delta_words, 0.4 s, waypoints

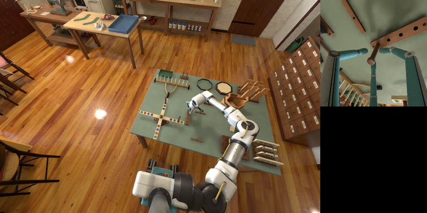R 298 1018 588, 5 95 30, -97 12 -23, 36, tips 0 -25 199, 21 12 199, -21 12 199. Base. Camera 1908, 0 86 52, 100 0 0

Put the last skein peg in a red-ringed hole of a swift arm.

R right 0 tipaway 0 close 4t500503500i498498500m503499500 B500501500
